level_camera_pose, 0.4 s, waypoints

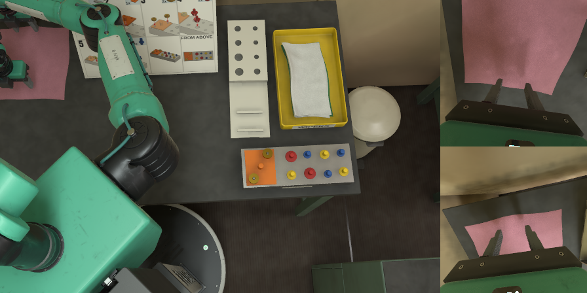R -612 1327 744, 0 100 0, 100 0 2, 50. L -606 1322 549, 1 100 0, 100 -1 2, 50. Base. Camera 2221, 0 97 26, 100 0 0
R347832436500600500600500502050 L349831387501600500600499502050 B500500500

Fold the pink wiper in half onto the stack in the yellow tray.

R346840436500600501600500502050 L348838387500600500600500502050
